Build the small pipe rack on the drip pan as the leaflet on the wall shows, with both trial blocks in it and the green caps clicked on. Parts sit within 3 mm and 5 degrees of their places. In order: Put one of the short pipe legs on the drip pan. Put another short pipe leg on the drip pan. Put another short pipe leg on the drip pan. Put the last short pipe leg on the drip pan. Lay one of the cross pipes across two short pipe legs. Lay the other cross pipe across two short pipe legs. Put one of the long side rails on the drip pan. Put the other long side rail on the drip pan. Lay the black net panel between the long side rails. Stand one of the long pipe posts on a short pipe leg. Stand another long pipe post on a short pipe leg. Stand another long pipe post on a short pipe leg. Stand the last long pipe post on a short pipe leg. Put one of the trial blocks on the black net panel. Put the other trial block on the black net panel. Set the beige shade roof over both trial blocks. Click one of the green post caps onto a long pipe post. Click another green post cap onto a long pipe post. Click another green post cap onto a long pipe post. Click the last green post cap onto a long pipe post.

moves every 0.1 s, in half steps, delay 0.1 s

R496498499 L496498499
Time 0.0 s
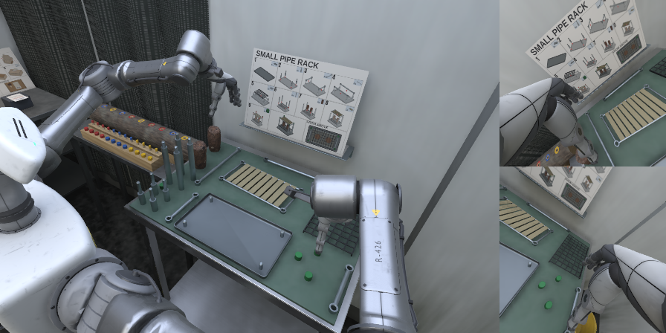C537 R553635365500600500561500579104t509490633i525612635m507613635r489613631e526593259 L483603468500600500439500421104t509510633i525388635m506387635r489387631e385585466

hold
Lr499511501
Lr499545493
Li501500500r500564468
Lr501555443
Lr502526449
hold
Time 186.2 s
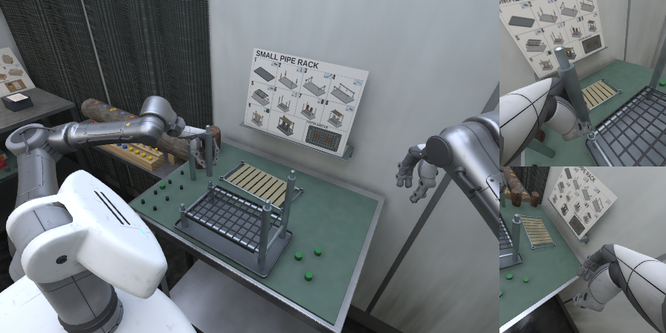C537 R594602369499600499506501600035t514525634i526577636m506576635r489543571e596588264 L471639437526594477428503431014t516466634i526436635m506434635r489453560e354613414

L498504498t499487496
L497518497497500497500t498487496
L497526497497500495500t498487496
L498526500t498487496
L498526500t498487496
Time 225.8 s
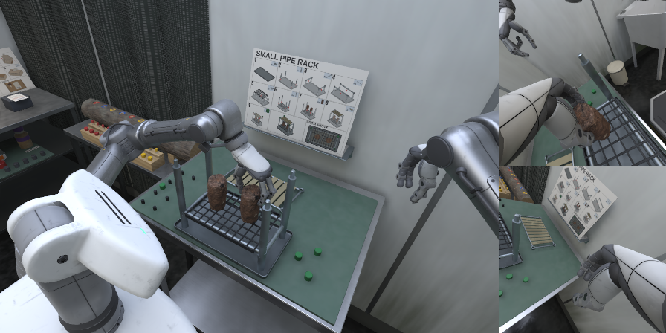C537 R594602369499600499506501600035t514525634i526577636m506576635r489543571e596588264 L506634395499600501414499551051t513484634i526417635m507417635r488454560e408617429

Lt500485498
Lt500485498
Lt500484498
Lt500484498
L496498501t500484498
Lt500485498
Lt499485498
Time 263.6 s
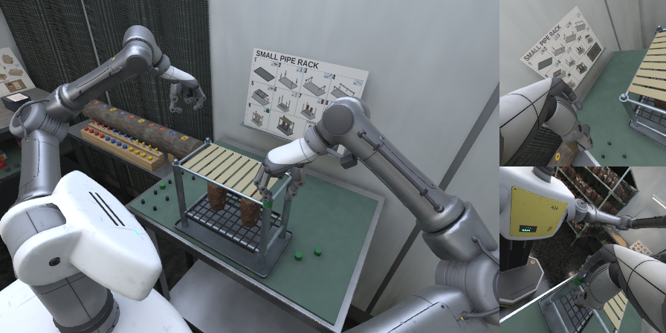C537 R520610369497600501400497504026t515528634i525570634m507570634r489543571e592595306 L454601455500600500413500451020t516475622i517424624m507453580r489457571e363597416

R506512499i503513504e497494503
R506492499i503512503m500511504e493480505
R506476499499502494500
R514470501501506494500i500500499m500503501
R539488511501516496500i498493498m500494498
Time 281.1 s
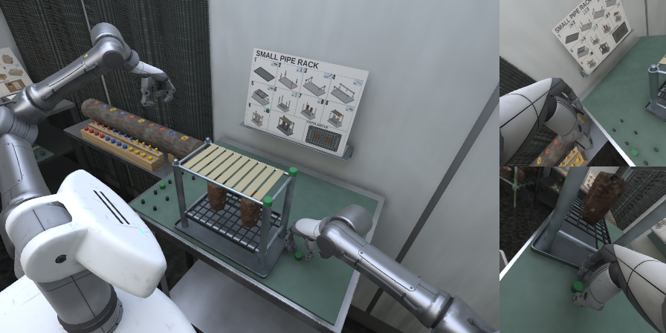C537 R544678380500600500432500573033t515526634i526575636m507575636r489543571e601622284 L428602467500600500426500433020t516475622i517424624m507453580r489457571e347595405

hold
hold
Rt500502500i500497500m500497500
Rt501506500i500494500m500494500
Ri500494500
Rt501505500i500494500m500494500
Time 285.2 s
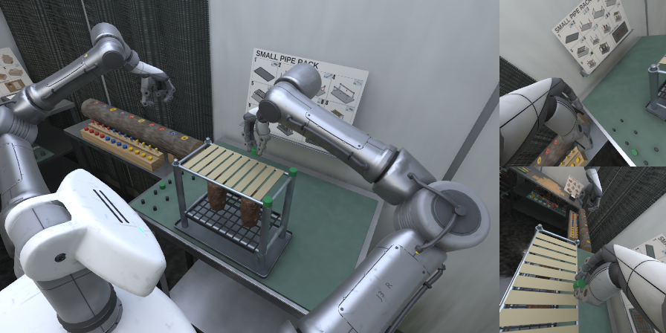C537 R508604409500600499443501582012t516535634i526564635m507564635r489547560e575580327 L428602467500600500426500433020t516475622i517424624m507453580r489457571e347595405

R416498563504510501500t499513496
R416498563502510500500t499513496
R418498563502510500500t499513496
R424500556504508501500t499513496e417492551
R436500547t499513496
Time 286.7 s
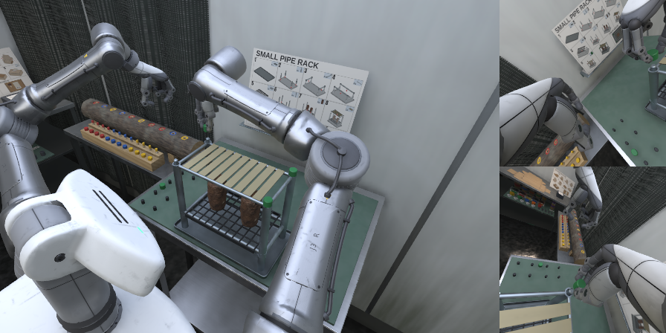C537 R471604438500600500453500588012t516535634i526564635m507564635r489547560e542576351 L428602467500600500426501433020t516475622i517424624m507453580r489457571e347595405

R502530492t498513496
R503526495502500502500t498513496
R501520496t498513496
R501518496t498513496
R501514496t498513496
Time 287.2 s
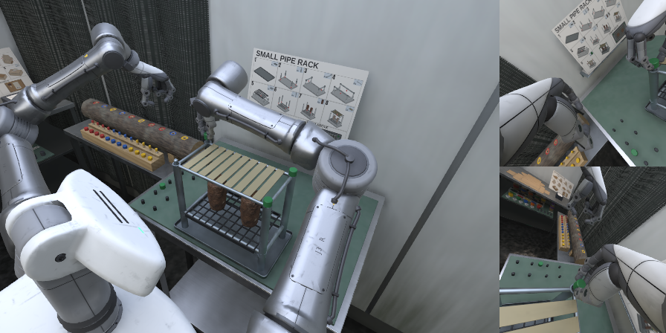C537 R472611437498600503453496588012t516535634i526564635m507564635r489547560e546580351 L428602467500600500426500433020t516475622i517424624m507453580r489457571e347595405

R501510496t498513496
R501506496t498513496
Rt497513496m500494498
Rt497513496
Rt497513496
Rt497513496
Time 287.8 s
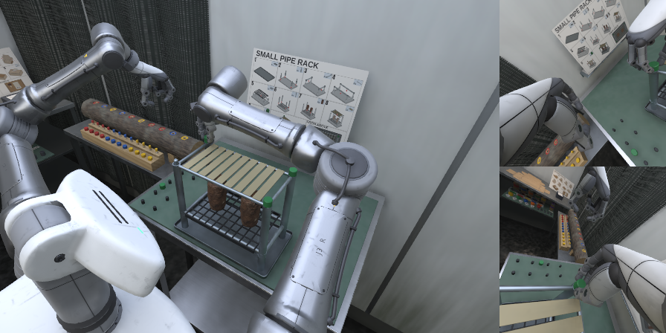C537 R471613437498600503453496588012t516535634i526564635m507564635r489547560e547581351 L428602467500600500426501433020t516475622i517424624m507453580r489457571e347595405

Rt497513496
Rt498510497i498494498m500495498
Rt499503499i499498499m500498499
Rt500499500i500501500m500501500
hold
Ri500501500m500501500
Rt500499500i500501500m500501500
Rt500497500i500503500m500503500
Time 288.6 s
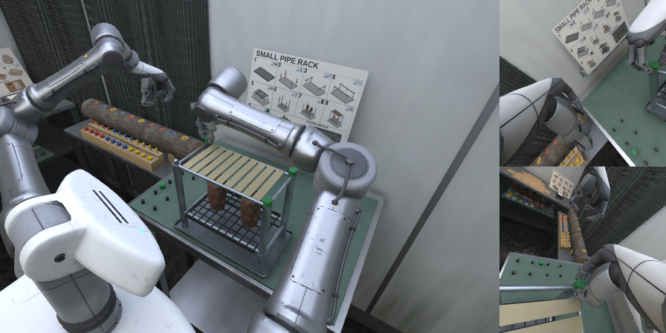C537 R471614437498600503453496588016t516533634i526565635m507565635r489547560e547581351 L428602467500600500426501433020t516475622i517424624m507453580r489457571e347595405

Rt499493500i500509500m500509500r500499503
Rt499493500m500510500r500499506
Ri499505500m500506500
Rt499496500m500501500r500499506
Rt499497500r500498505
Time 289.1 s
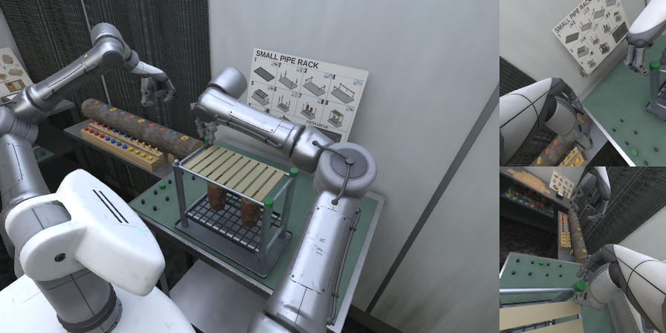C537 R471614437498600503453497588030t515528634i526574635m507574635r489546564e547581351 L428602467500600500426501433020t516475622i517424624m507453580r489457571e347595405

Rr500498504
R501496496r500499503
Rt499497501
R501496496
R501494496t500499501
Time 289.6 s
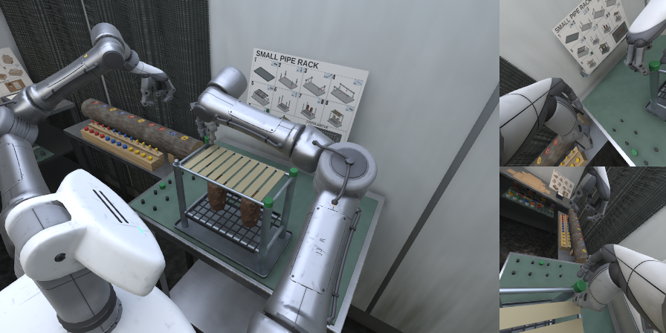C537 R471614437498600503453497588032t514526634i525574635m507574635r489544571e547581351 L428602467500600500426501433020t516475622i517424624m507453580r489457571e347595405

R501484496
R501474496t500503500
R501472494t501503500e490482498
R502474490500500498500
R508482483498500498500
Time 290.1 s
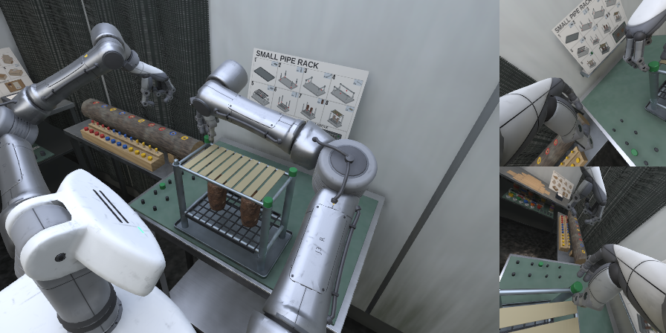C537 R471610437498600503453497588032t514526635i525574635m507574635r489544571e546579351 L428602467500600500426500433020t516475622i517424624m507453580r489457571e347595405

R511492478
R513498478498500498500
R513500478497500497500
R506502483
R502506490
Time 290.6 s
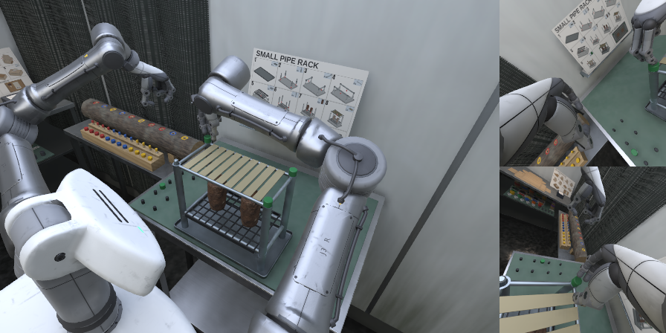C537 R474608433500600502453499588030t515527635i525574635m507574635r489544571e548576348 L428602467500600500426500433020t516475622i517424624m507453580r489457571e347595405

R501510496
R501514496
R501518496
R503524497
R502532498
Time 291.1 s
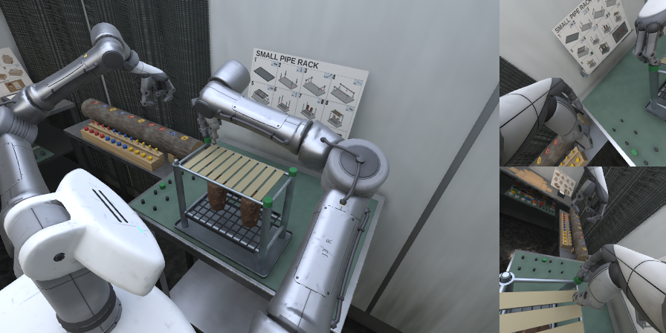C537 R474610432500600501453499588030t515527635i525573635m507573635r489544571e549578348 L428602467500600500426501433020t516475622i517424624m507453580r489457571e347595405

R502538498m500502501
R502540498i501503502
R504540499m501504502
Ri501505503m501505503
R504540499m501506503
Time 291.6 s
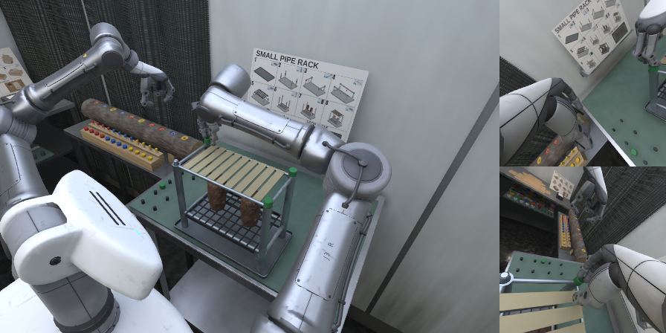C537 R474610432498600504453496588027t515527635i525571634m507571634r489544571e551579348 L428602467500600501426501433020t516475622i517424624m507453580r489457571e347595405

Ri501506503
Ri501506503m500506503
Ri501507503m500507503
Lt499503503i500496504m500500504
Ri501507502m500507503 Lt497512510i501484511m499495524
Lt495525512i502472511m498476545
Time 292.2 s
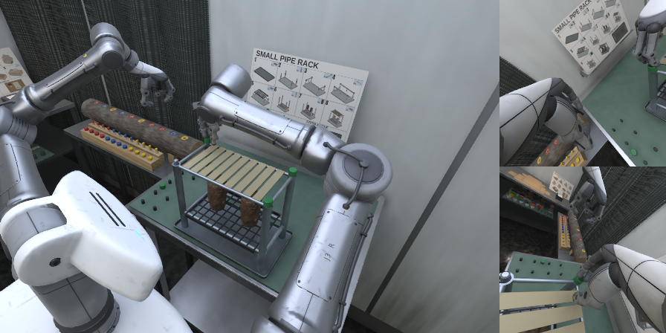C537 R474610432498600504453495588029t515527635i525572635m507573635r489544571e551579348 L428602467500600501426501433021t515475623i517423625m507453581r489457571e348595406

Ri501507502 Lt495529508i507471506m499443548
Lt496524502m500441531
Lt498513498i506492499m502461509
Lm502482501
Ri502507502m501507503
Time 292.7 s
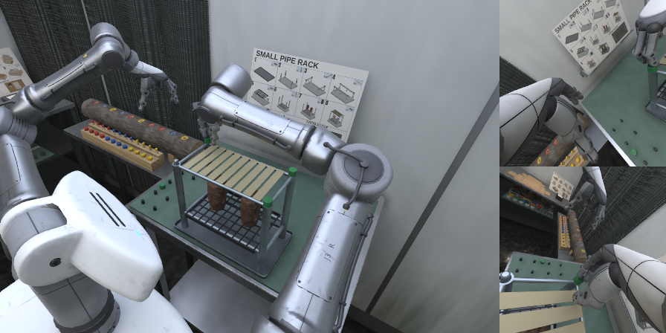C537 R474610432498600505453495588030t515527635i525573635m507573635r489544571e551579348 L428601467500600501426501433101t509509633i524389635m506394635r489457571e348595406

R502540498 L502504500500502500500t500499500i501503500m501504500
R502520498i502508502 L500524498500510500500t501496501i500507501m500510500
R502498498 L497550495500518500500t501492501i500509501m500511500
R502480498i501506501m500505502 L492578490500528502500t502490500i500510500m500509500
R508466492i500503500m499502501 L490596481500534500500t502489500i500511500m500510500
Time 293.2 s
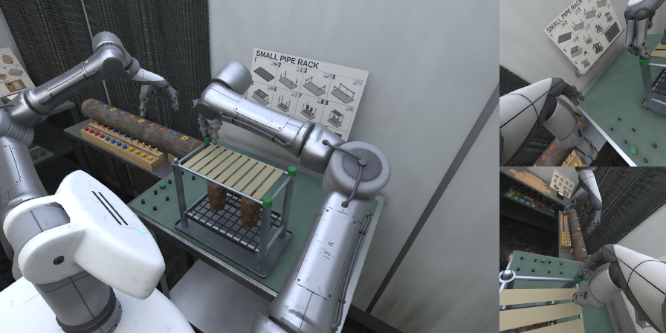C537 R475609432499600502453498588035t515527635i527579637m508578637r489544571e550579348 L428610467500600500420500440090t510504634i525396636m507398636r489457571e345597404

R532466475498504498500i499495499m499497499e515478479 L491602477500536500500t502491500i500510500m500511500
R560482460500510500500m499495498 L493602476500538500500t501491500i500509500m500511500
R582492453500512500500t500498500i499497499m500497498 L495606478500540500500t502490500i500510500m500511500
R593498452498512500500 L493608484498538500500t502490500i500510500m500511500
R595498452498512500500 L491610486498538500500t502490500i500511500m500511500
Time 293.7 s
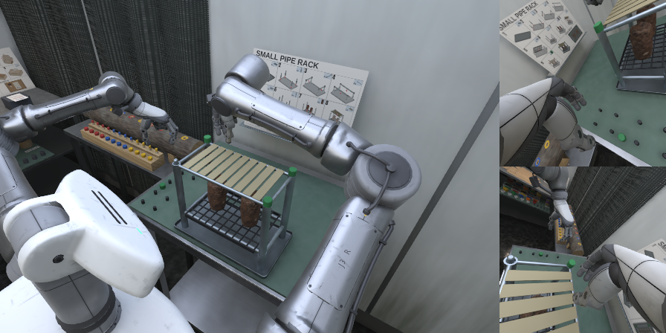C537 R486604425500600501458499591032t515527635i526576636m507576636r489544571e558575341 L425635462500600501405500469062t512490634i525411636m507413636r489457571e338601398

R594498450500514500500e563500439 L491606486500536500500t502490500i500511500m500505500
R592498447500514500500e560500434 L491596484500532500500t502490500i500506500m500505500
R594496446498512500500e556506435 L491582484500526500500t500501500i500502500m500502500
R596496448498512500500e552508434 L494558488500516502500t500495499i500505499m500506499r500500499
R596498450498514500500 L497534493t500501500i500502500m500501500r500500501
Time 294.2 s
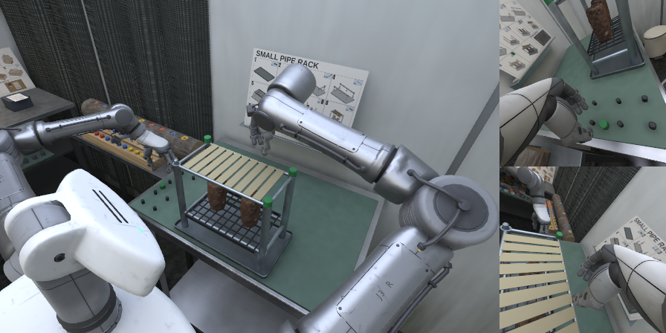C537 R514604411500600501470499596035t514525635i526576636m507576635r489544571e576576322 L423664459500600500400500501038t514478634i525423636m507424636r489457571e337609399

R596496448498514500500 Lt501496500i500501500r500500501
R594496448498512500500 L501502496t500494499i500502499m500502499r500500499
R594496448500512500500 Lt501484497i499508498m500507498r500500497
R594498450500514500500e529510427 Lt500499500i500499500m500499500r500500499
R594496450498514500500e523506427 Lr500500501
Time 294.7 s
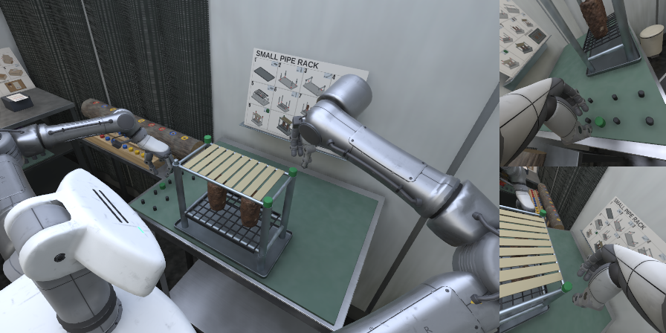C537 R539603398500600501483499598035t514525635i526576636m507576635r489544571e588579302 L423667458500600500400500502021t516467632i525430634m507430634r489456570e337610400

R594496450498514500500e520508431
R594498448500512500500
R594498448500512500500
R596496448498514498500
R596496450498514498500
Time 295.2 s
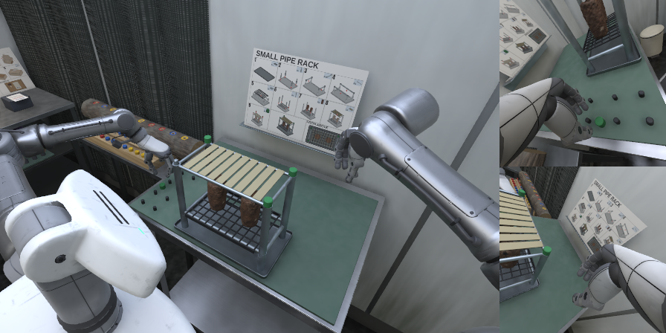C537 R565603384499600501495499600035t514525635i526576636m507576635r489544571e594582281 L423667458500600500400500502032t515473634i525425635m507425635r489456571e337610400

R594496450500512500500
R590498449500512500500e502506445
R582498453500510500500e498500454
R569498460e499504469
R547498474498502498500
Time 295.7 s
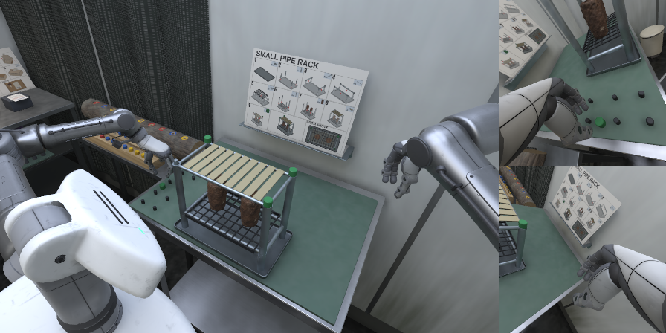C537 R589602372499600501505499600035t514525635i526576636m507576635r489544571e595584265 L423667458500600500400500502032t515473634i525425635m507425635r489456571e337610400

R528498486
R512498492
hold
hold
hold
hold
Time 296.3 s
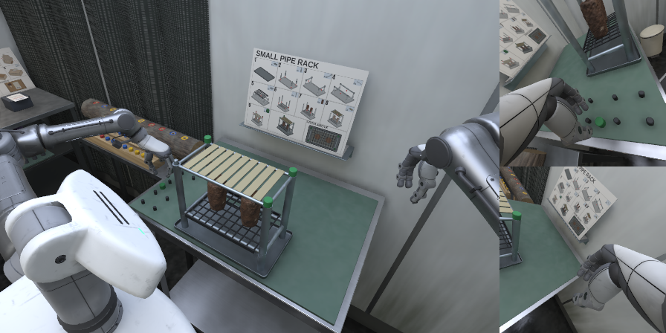C537 R594602369500600500506500600035t514525635i526576636m507576636r489544571e595585262 L423667458499600500400499502032t515473634i525425635m507425635r489456571e337611400

R498498498
hold
R496498499 L498500498
hold
R498498498
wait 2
L500514490
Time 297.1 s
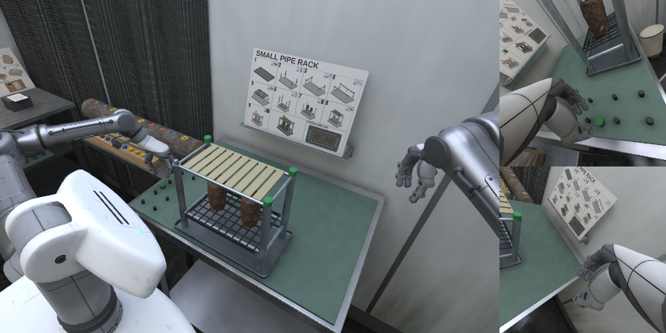C537 R594602369500600500506500600035t514525635i526576636m507576636r489544571e595584262 L423668458499600500400499502032t515473634i525425635m507425635r489456571e337611400

L500532482502500498500
L498540481
L497540485e498508500
L500532492e503508505
L501522496
